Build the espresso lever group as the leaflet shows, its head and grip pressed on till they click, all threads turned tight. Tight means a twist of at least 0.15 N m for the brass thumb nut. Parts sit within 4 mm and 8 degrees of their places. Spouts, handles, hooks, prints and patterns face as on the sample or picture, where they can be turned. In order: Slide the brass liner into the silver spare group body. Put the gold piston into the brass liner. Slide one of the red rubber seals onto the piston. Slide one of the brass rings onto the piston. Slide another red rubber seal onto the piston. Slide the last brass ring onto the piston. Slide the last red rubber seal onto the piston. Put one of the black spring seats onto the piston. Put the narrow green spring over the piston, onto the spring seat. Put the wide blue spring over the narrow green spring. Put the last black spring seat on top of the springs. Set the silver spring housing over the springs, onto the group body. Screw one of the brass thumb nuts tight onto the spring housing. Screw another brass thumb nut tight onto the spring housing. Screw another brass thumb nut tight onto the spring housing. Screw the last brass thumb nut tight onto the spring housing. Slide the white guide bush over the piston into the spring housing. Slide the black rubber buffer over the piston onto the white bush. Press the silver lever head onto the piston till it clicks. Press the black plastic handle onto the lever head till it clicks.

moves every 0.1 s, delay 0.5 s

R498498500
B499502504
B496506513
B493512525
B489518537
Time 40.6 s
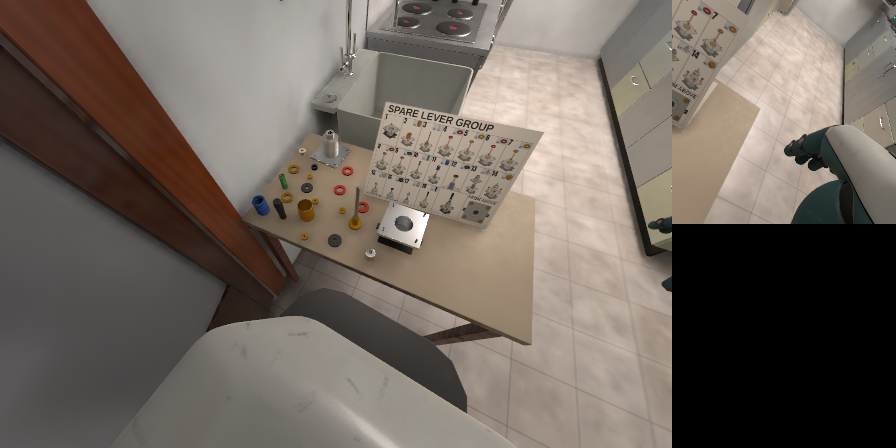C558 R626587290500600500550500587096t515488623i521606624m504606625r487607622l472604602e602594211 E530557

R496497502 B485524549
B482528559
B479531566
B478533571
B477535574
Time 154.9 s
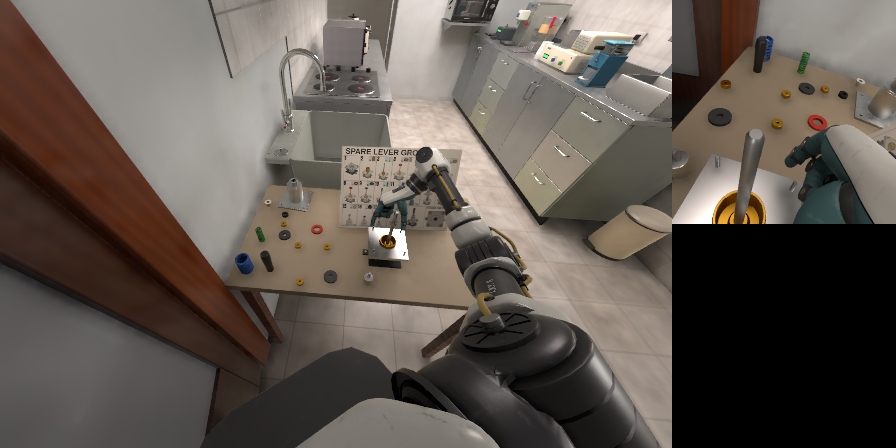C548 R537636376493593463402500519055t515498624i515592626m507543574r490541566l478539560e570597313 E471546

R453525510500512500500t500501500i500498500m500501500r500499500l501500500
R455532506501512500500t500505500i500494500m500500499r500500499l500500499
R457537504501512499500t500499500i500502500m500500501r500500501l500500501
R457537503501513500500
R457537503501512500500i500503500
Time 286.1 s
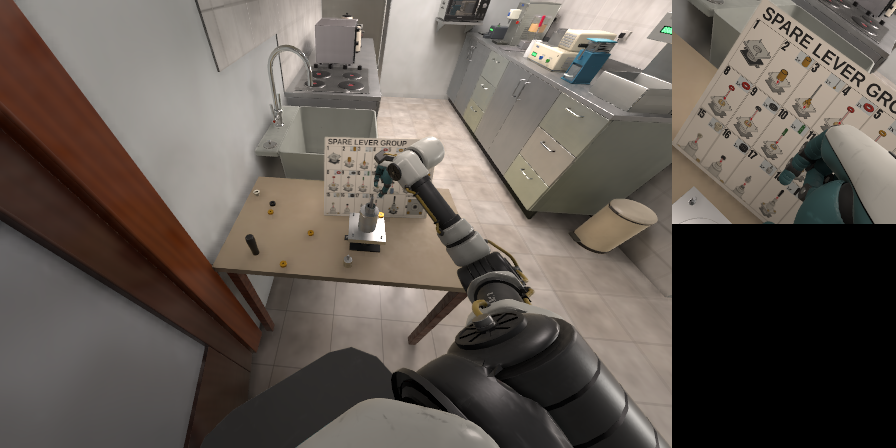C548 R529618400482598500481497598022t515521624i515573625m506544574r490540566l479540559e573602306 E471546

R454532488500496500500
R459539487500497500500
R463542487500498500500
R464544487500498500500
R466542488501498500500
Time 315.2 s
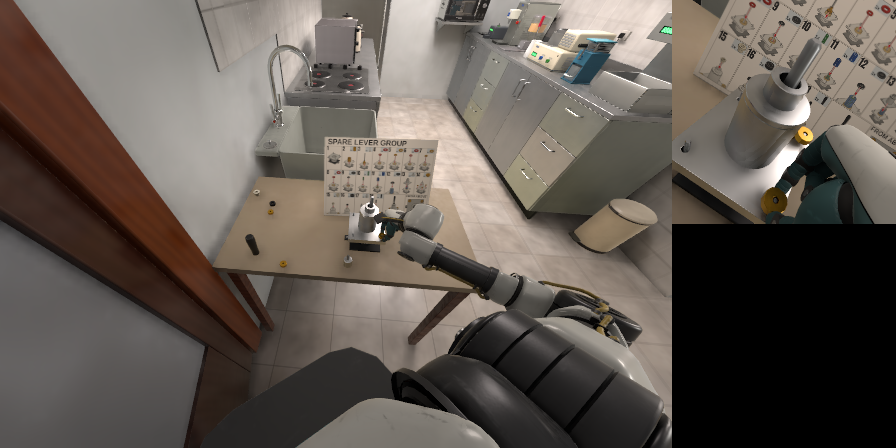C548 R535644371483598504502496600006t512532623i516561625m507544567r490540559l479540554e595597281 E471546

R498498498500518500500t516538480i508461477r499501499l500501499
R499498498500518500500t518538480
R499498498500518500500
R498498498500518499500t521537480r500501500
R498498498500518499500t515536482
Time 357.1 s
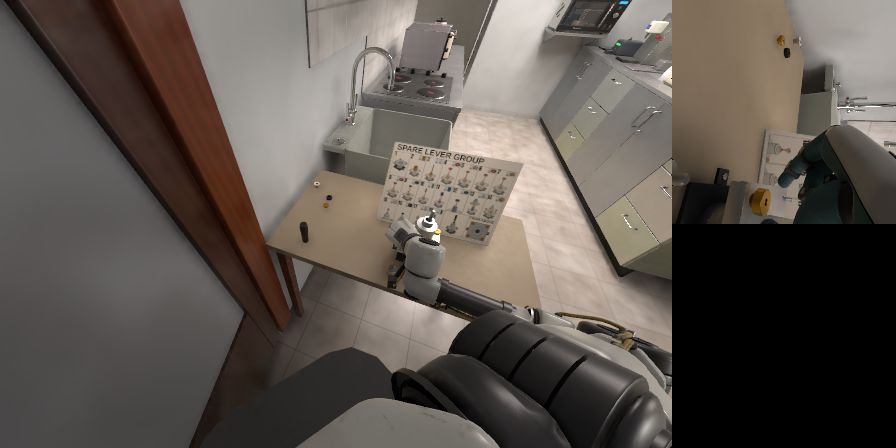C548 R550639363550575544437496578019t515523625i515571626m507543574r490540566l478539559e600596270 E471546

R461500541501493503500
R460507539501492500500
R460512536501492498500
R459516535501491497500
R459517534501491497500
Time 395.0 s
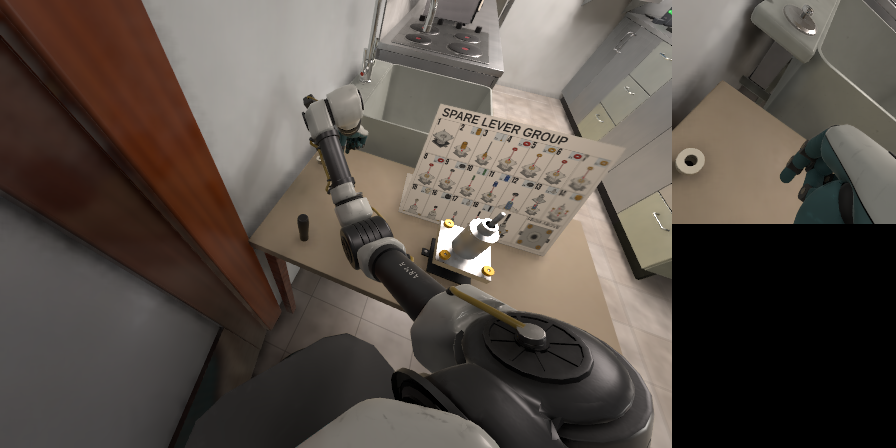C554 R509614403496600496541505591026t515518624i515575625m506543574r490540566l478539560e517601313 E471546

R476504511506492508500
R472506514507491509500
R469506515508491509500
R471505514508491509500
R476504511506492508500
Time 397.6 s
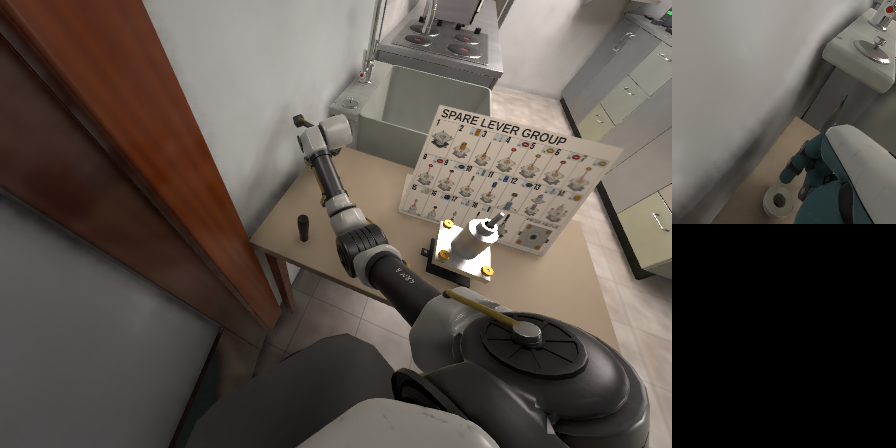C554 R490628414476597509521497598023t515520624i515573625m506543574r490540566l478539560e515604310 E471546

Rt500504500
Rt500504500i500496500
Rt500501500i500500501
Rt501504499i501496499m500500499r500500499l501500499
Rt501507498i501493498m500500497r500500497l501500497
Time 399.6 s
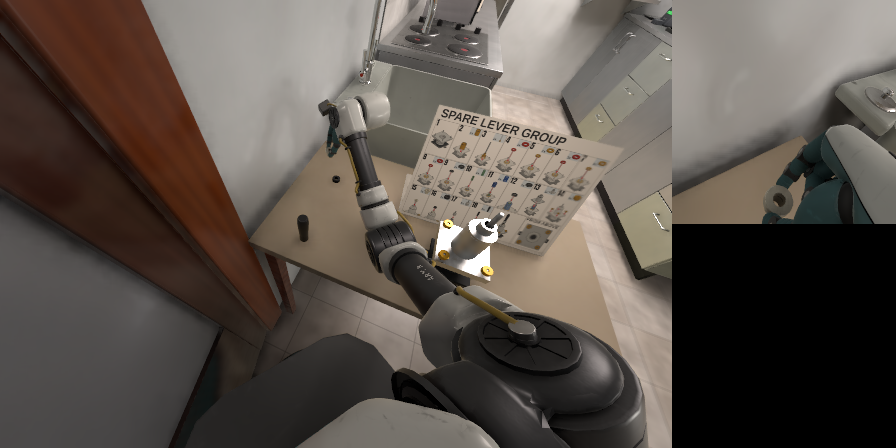C554 R498610404474597498478496598011t515529624i516566625m507544565r490541558l478540553e531604313 E471546

R514477484500480500500
R513478484500481500500
R510482487500484500500
R507486490500488501500
R504492494499493500500
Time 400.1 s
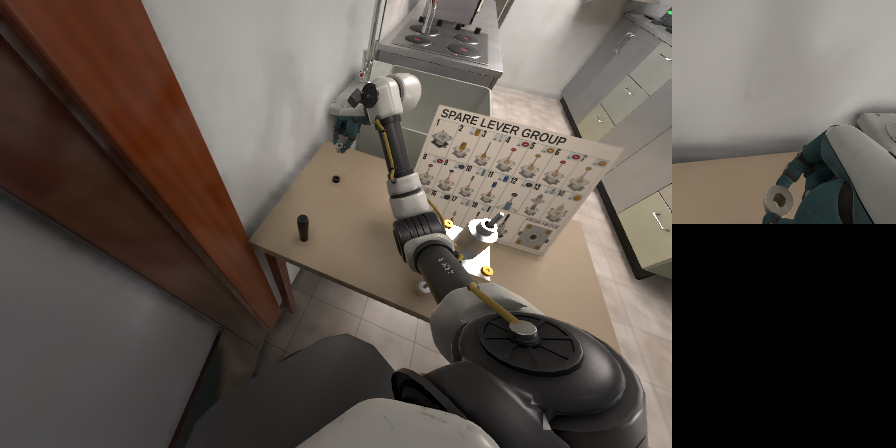C554 R505600396476597489446496584011t515529624i516566625m507545565r490542558l478541552e545599317 E471546

hold
hold
R499498498
hold
R500495498
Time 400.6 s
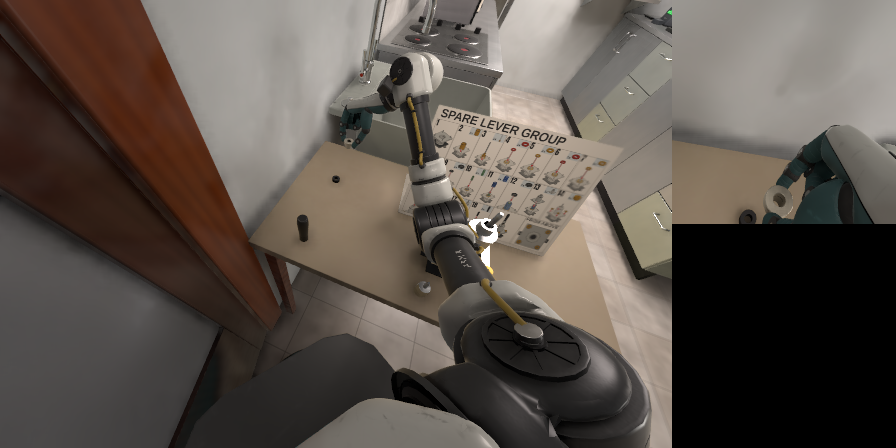C554 R510592390480597483425496566011t515529624i516566625m507545565r490542558l478541552e554591319 E471546

R500489499e500491499
R500480499501500501500e498481497
R499472498e497473497
R500469497e495471498
R500473498e494473498
R500476499e495474498
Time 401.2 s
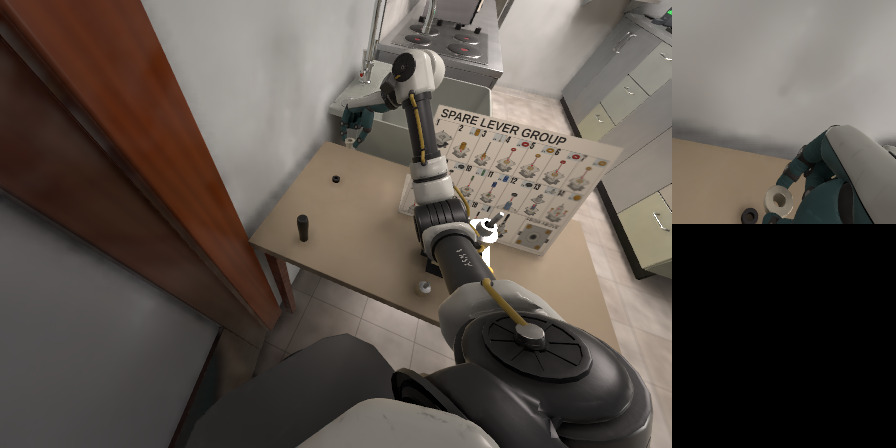C554 R511591390481596482425497566011t515529624i516566625m507545565r490542558l478541552e554590320 E471546

R499479499e496476497
R499479499e496476497
R499478499e496475497
R499478499e496475497
R499479499e497475497
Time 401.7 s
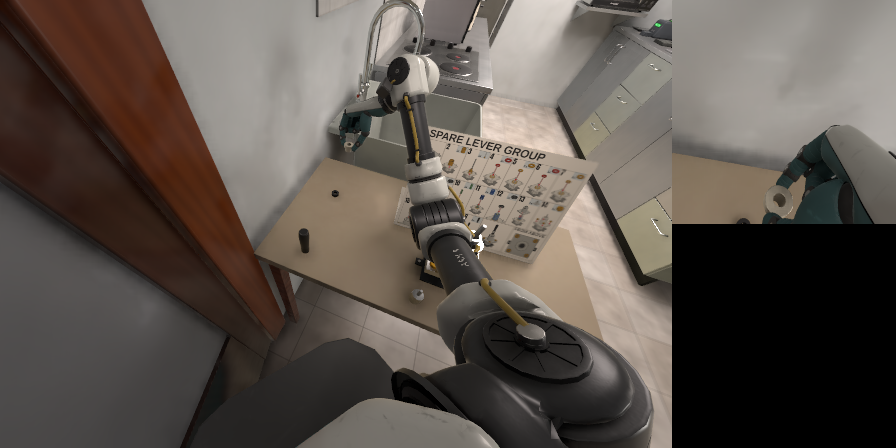C551 R508590395480596483424496565011t515529624i516566625m507545565r490542558l478541552e549590324 E471546

R499481499e497476497
R500487499500500499500e498480496
Rt501507499r500501500e499489497
hold
R499500498
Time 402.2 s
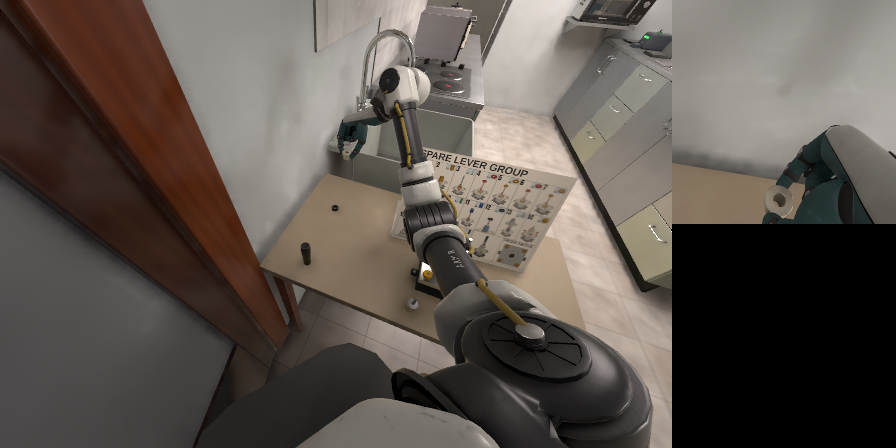C549 R505591400480596483424496565011t515529624i516566625m507545565r490542558l478541552e545590327 E471546

hold
hold
hold
B500500495
B500500481
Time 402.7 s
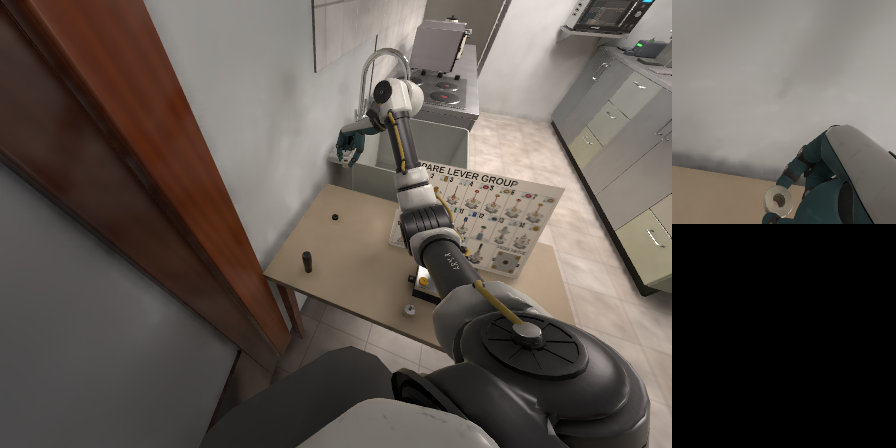C548 R504595402481597483424497565011t515529625i516566625m507545565r490542558l478541552e542590328 E471546

B500500463
B500500449
B500499440
B500499438
B500500442
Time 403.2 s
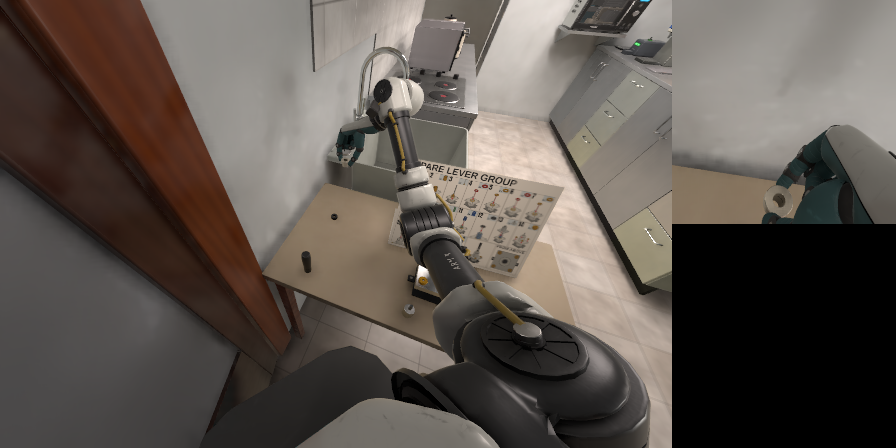C548 R503595402481597483424496565011t515529625i516566625m507545565r490542558l478541552e542590328 E471546

B500500453
B500500469
B500500487
hold
hold
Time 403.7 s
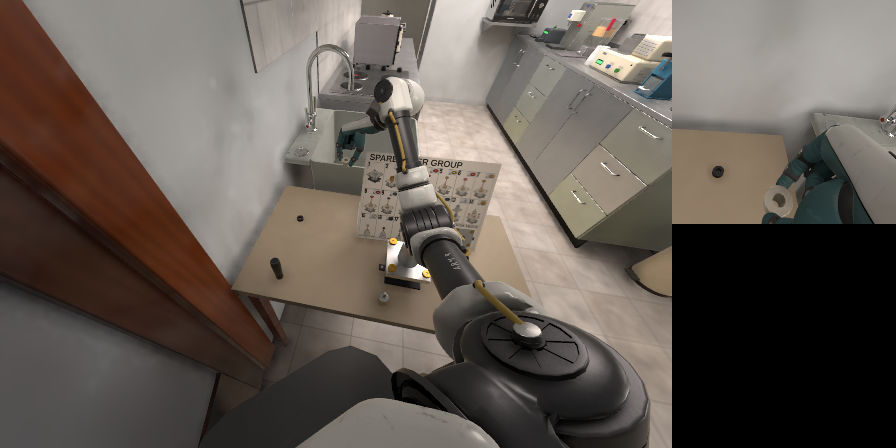C548 R504595402480597483424496565011t515529625i516566625m507545565r490542558l478541552e540590329 E471546

hold
hold
hold
hold
hold
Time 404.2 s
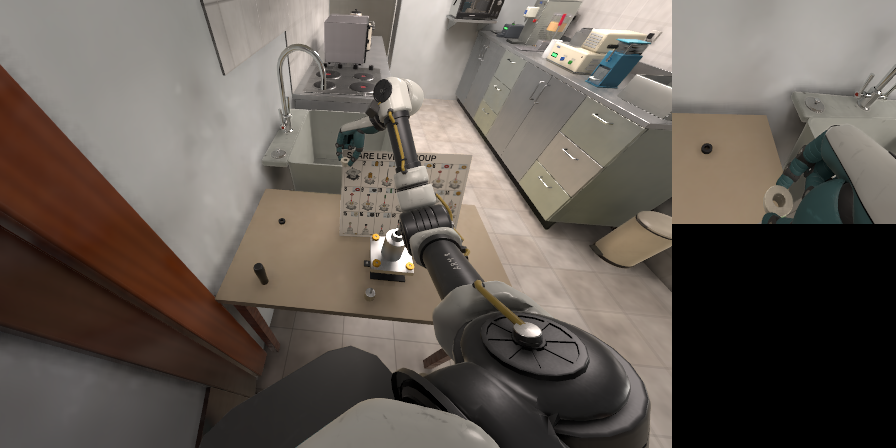C548 R503595402480597483424496565011t515529625i516566625m507545565r490542558l478541552e542590328 E471546

R505499491500495500500
R510501483500490500500
R517502474500486500500
R520502470500483500500
R522502467500481500500
R522503467500480500500
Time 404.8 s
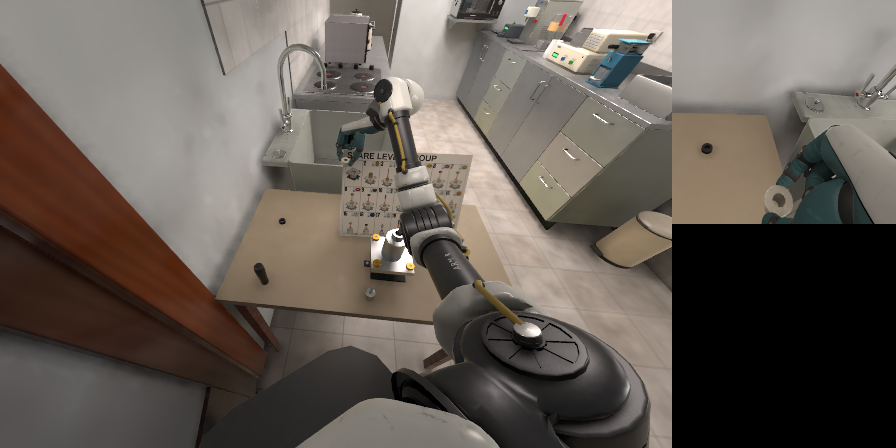C548 R503595402481597483424496565011t515529625i516566625m507545565r490542558l478541552e542590328 E471546

R521503467500481500500
R521503467500481500500
R521503467499481500500
R522503467499481500500
R521503467499481501500
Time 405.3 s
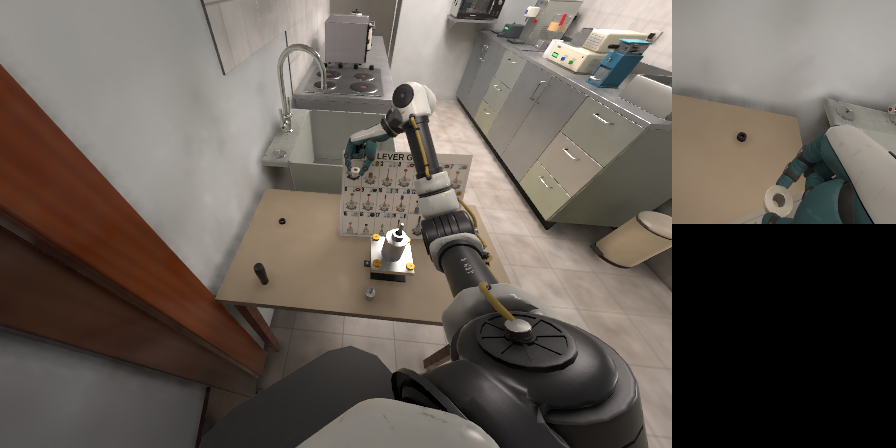C548 R512597390486597479411497546011t515529625i516566625m507545565r490542558l478541552e555591324 E471546

R521503467500480501500
R521503467500480500500
R522503467500481500500
R521503468499482500500
R520503469499482500500
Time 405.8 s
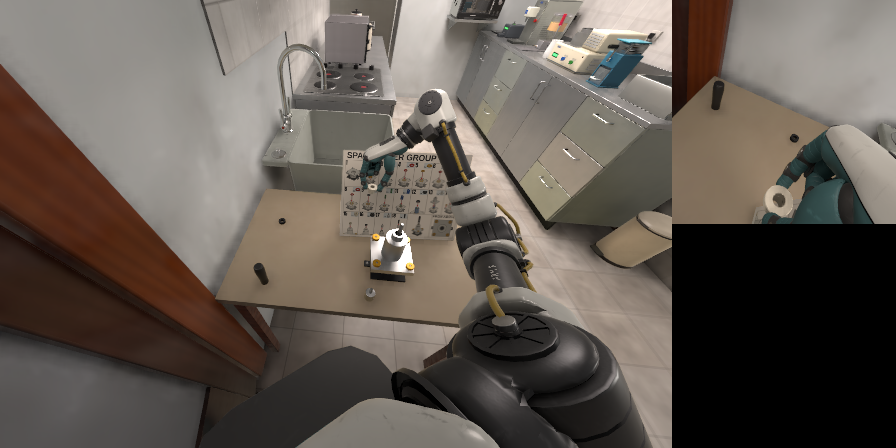C548 R522599374494597475401497514011t515529625i516566625m507545565r490542558l478541552e572588318 E471546

R516502475500485500500
R511501481500490500500
R505499490500495500500
R502499496
R500498499
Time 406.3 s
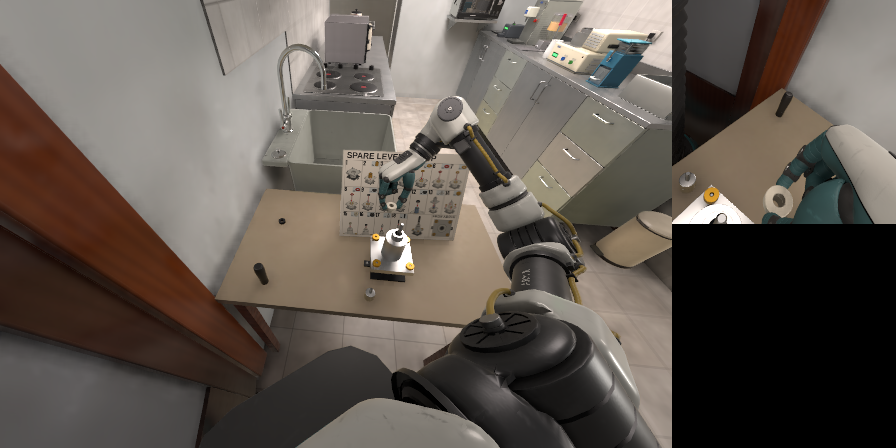C548 R533602359502597475402497481011t515529625i516566625m507545565r490542558l478541552e587580310 E471546

Rt502508498i500493499
hold
R501501499
R503504500
R504510500t499507498i501492498
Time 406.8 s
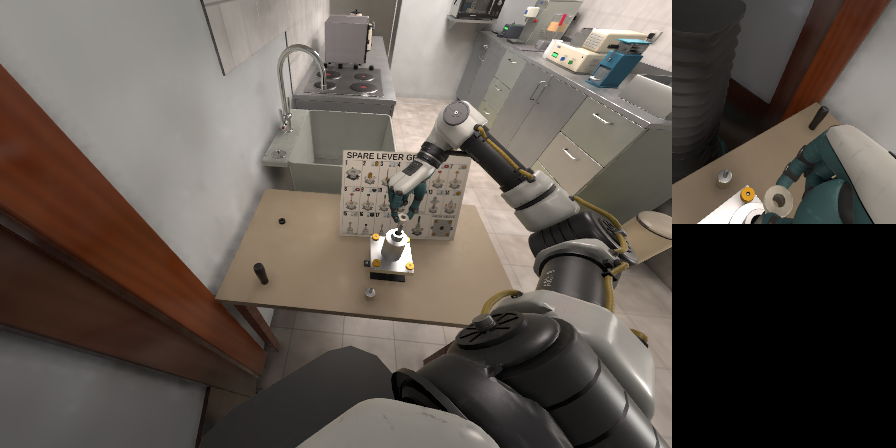C548 R539603351506597475406497466011t515529625i516566625m507545565r490542558l478541552e593572306 E471546

R502515500
R499519499
R498520499
R498516499
hold
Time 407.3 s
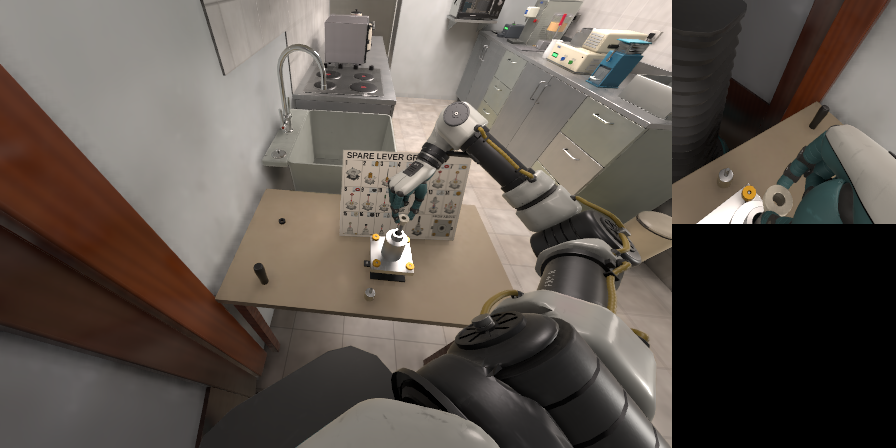C548 R539604351506597475406497466011t517530624i515566626m507545564r490542558l478541552e594572305 E471546

R499501499
hold
hold
R499501499
R498504499
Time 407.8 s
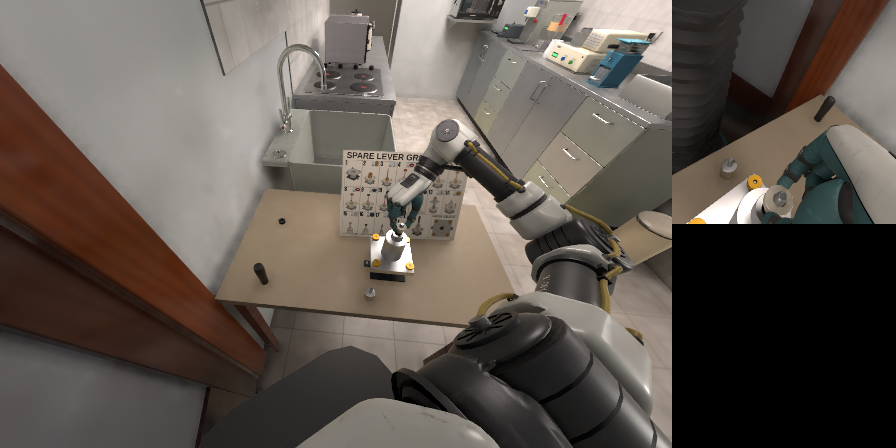C548 R540613351505597475406496466011t515529624i515566625m507545564r490542558l478541552e593576304 E471546

R498504499
hold
hold
R499500499t500504499i501496499
R499498499t500500501i500499500
R499492499t500498500i500502500
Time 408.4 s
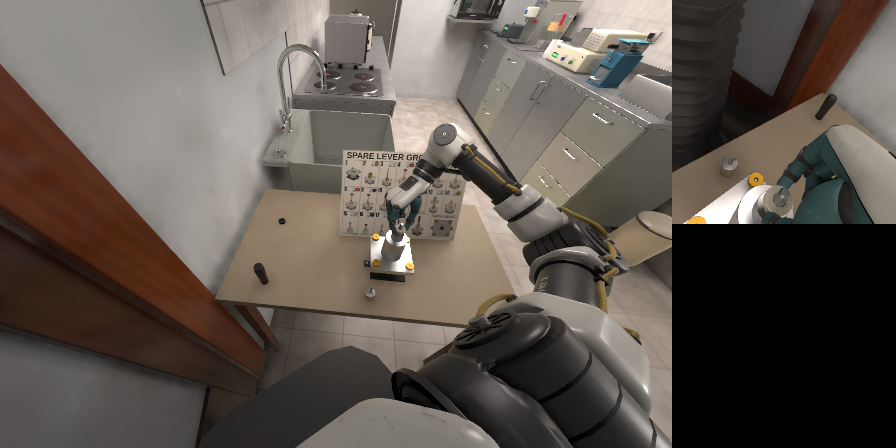C548 R540615351506597475406497466011t516529624i515566625m507545564r490542558l478541552e593577304 E471546

R499487499t500496500i500504500
R499488499
Ri500502500
Rm500499504r500499502l500499502
Rm500500506r500498504l501498503
Rt499499500m500499507r500497504l501498503
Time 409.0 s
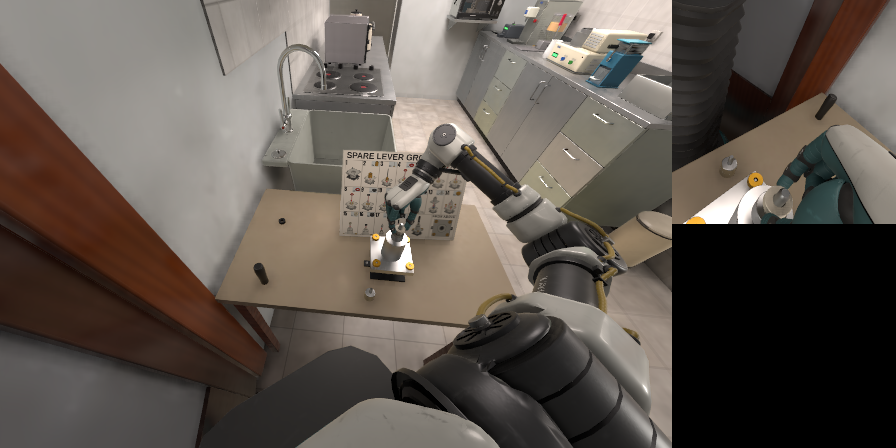C548 R539614351506597475406497466013t516527625i515567626m507545564r490542558l478541552e593577304 E471546

Rt499505500i500495500m499500506r500499507l501499506
hold
Rt500505500i500495500
Rt500504500i500495500m500500501
Rt500501500i500498500
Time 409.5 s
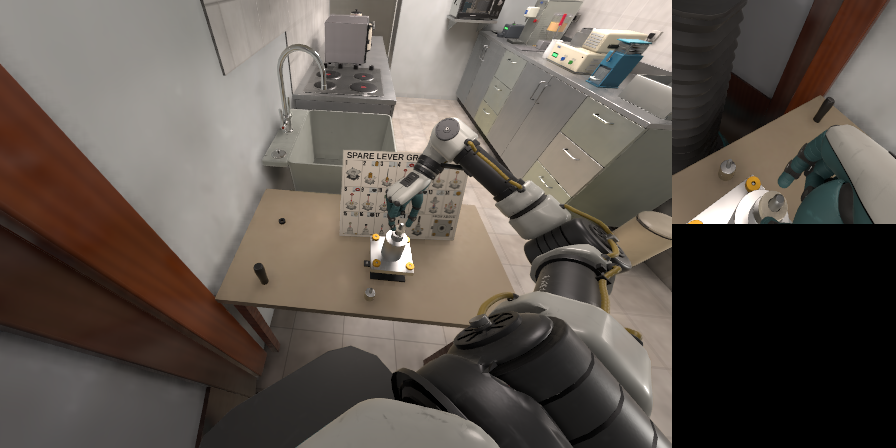C548 R539611351506597475406497466017t516525624i515570625m507544568r490541560l478540554e593576305 E471546

Rt501511497i502489497m500500499r500500498l500500499
Rt500502500i500498500m500500501r500500499l500500499
Rt501511497i502489497m500500499r500500499l500500499
Rt502519493i503481492m500500497r500500497l500500497
Rt502520492l501500497
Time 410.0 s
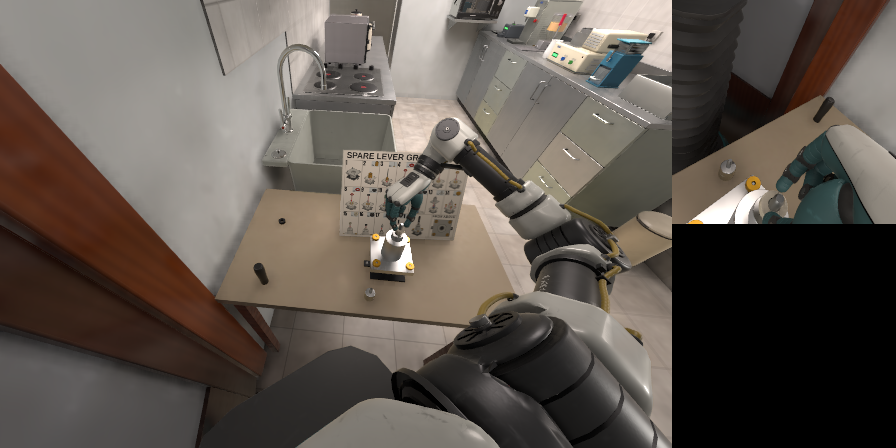C548 R539611351506597475406497466009t515530624i515564626m506544574r490540566l479539560e593576305 E471546

R499500499t501516494i502485494m500500497r500500497
R499504499t501512496i502489496m500500497r500500497l501501498
R499508499t501509497i502492497m500500497l500501498
R499513499t500501500i500499500m500500497r500500497l500500498
R499518499t499499500i499502501m500500497r499501498l500501498
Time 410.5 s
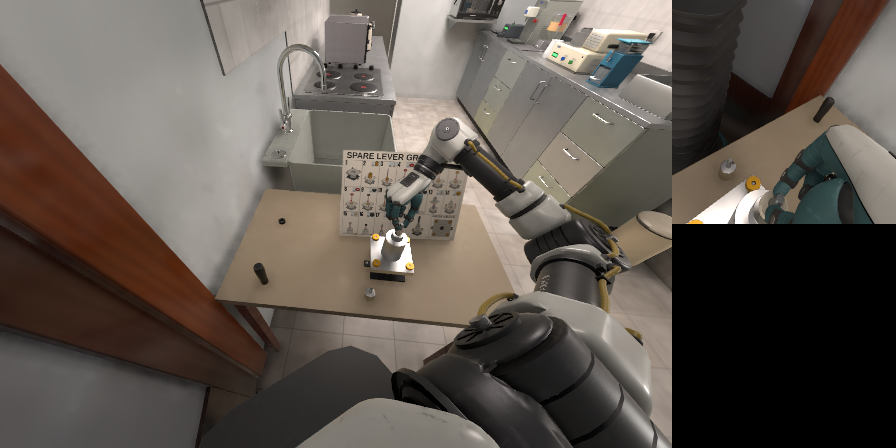C548 R539611351506597475406497466000t515536623i516557624m506544573r490540565l479539558e593576305 E471546

R500521499t500503499i500498500m500500499l500501499
R500519499t500508498i501494498m500500499
Rt500512497i501492498m500501498r500501499l500501499
Rt501516495i502488496r500501498
Rt501519493i502485494m500501497l500501498
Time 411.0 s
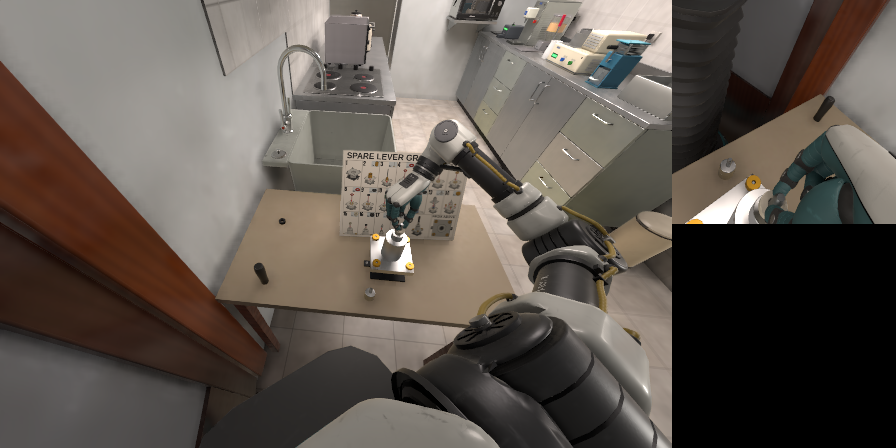C548 R539613352506597475406497466000t516535623i517556624m506544568r491540560l479540554e593577305 E471546

Rt501518494i502486495r500501498
R501513499t500513496i501490497m500500499r500501499
R501505500t500504499i501497499m500500501r500500501l500500501
R500494501t500499500i500501500
R498482505t500496500i500503500
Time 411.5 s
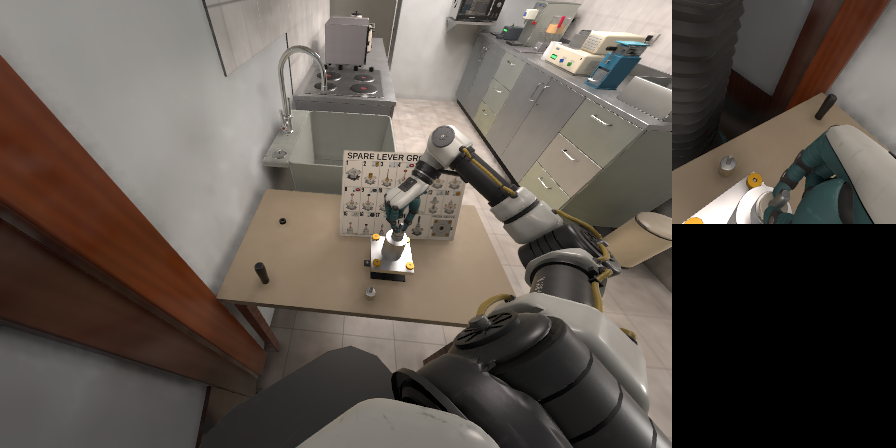C548 R539615353505597476406497466001t516534624i517555624m506545565r490542558l478542552e593579306 E471546

R494473511t500494500i500504500
R483479517499505500500t500490501i500511501m500498504r500500502l500500501
R471493520499511500500t499491501i499512501m500500504r500500504l501497503
R465507517498516500500m500499507r500499503l500498503
R464515512498519500500m500500506
R465519508498521500500m500499505r500500502l501499503
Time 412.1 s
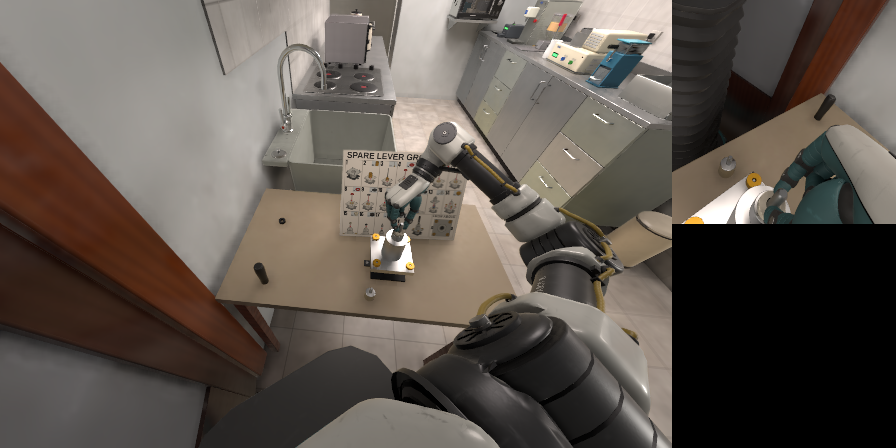C548 R539613352506597475406497466004t516533623i516559624m506545564r490542558l478542552e592578305 E471546

R465520507499521500500m500500502r500500502
R465519507499520500500m500500501r500500502l501499503
R464519507499520500500r500500502
R463519508499520500500r500500502
R463520509499521500500l500501501
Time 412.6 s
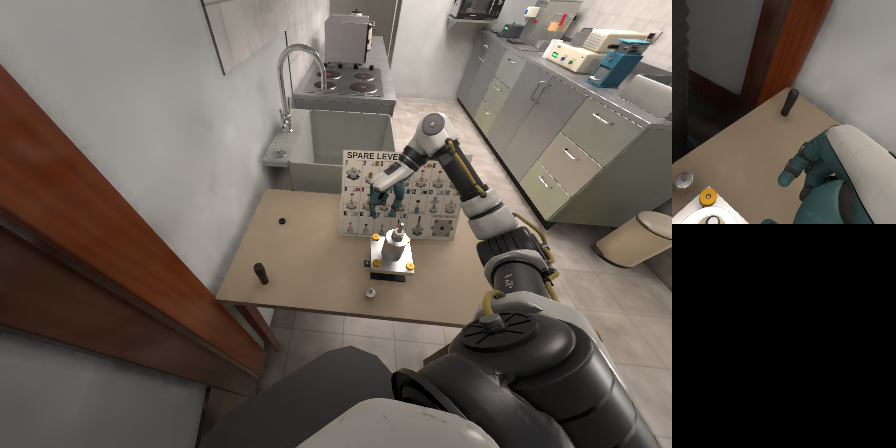C548 R527611361500596472401496485020t515523624i516571625m506544572r490541561l478540555e579590311 E471546

R462520511499520501500r500499501
R461519513499520501500r500499501
R459519516499520500500
R458519518499520500500
R456519522499521500500
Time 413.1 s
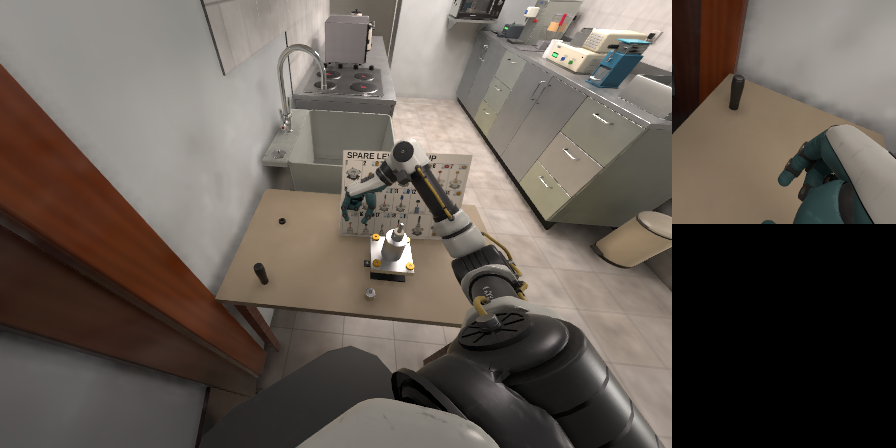C548 R509621365490595470402496520020t515522624i516571625m506544574r490541565l479538559e570602309 E471546

R455518524499520500500
R455519525499520500500
R455519525499520500500
R455519526499520499500
R454519526499520499500
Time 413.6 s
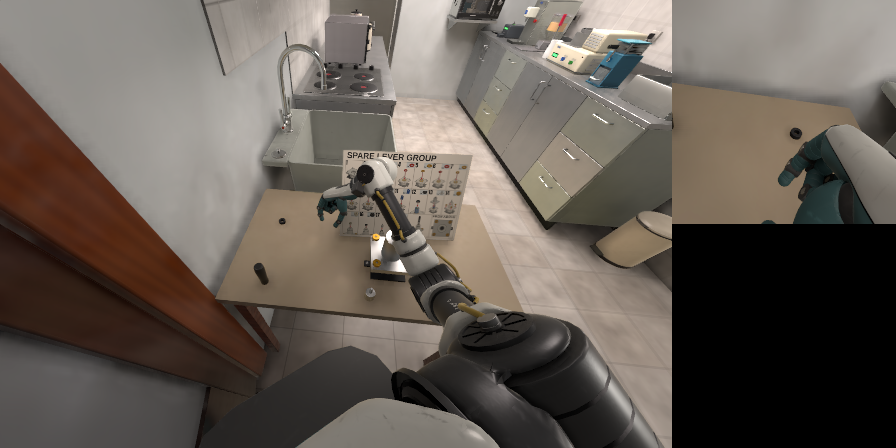C548 R489632373479594473415496553020t515522624i516571625m506544574r490540566l479539560e548616306 E471546

R454519526500520500500
R457517524500520500500
R464514520500517500500
R473510515500512500500
R486505508500507500500
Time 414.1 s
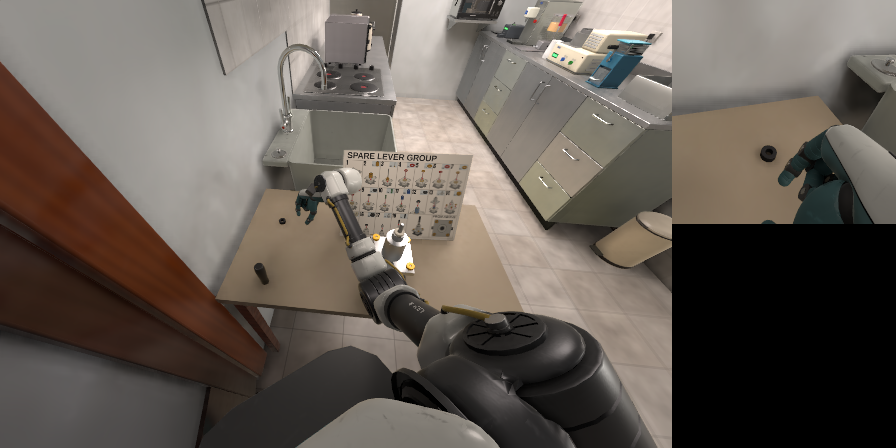C548 R466642386470593478438499579020t515522624i516571625m506544574r490540566l479539560e520618305 E471546

hold
hold
hold
hold
R500508499
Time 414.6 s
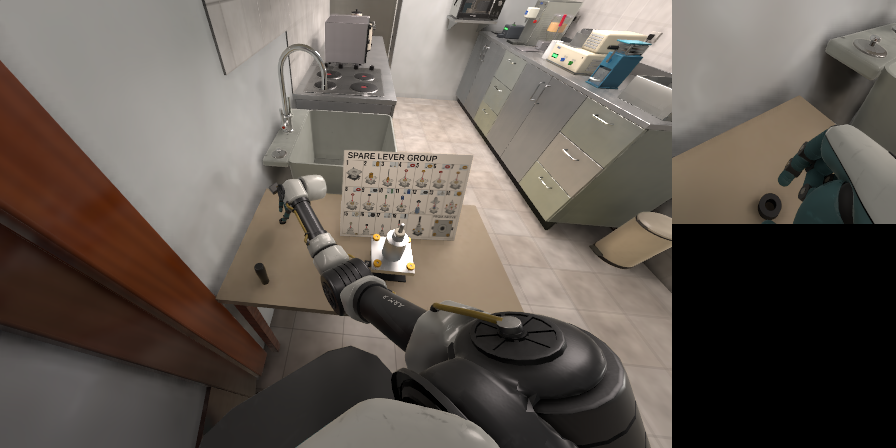C548 R447650398465592486463500593020t515522624i516571625m506544574r490540566l479539560e501610307 E471546

R500516500
R501519500
R500516500501500500500
R500512498
R500509498
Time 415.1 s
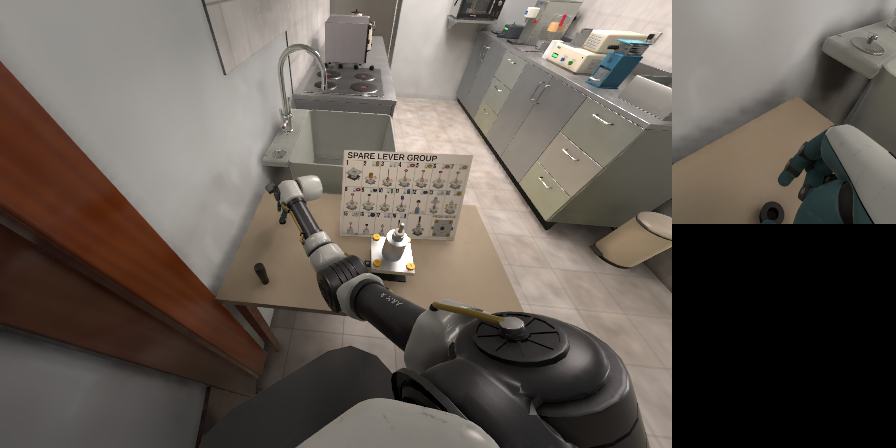C548 R446651399464592487466500594020t515522624i516571625m506544574r490540566l479539560e500609307 E471546

R500504498
hold
Ri499501500
hold
Rt499500500
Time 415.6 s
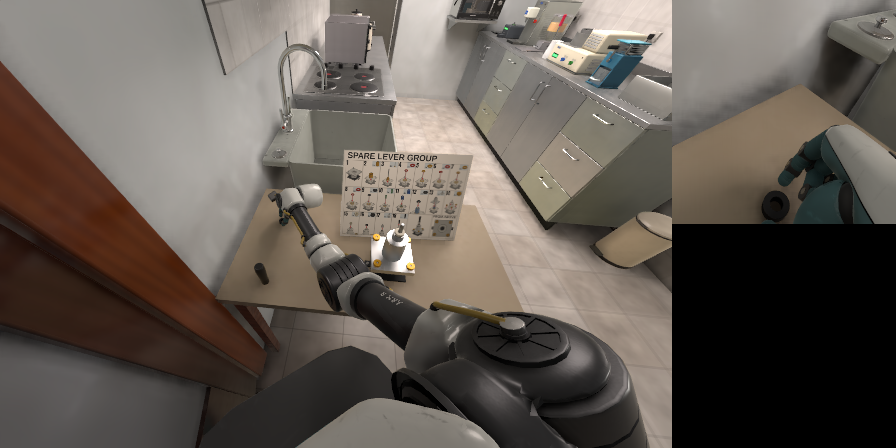C548 R446659399464593487466500594020t515522624i516571625m506544574r490540566l479539560e500608308 E471546

Rt499505500i500497500
R499499498
R499498498i500496500
Rt500505500i500497501
Rt500505500i500496501
Rt500505500i500495500
Rt499505500i500493500
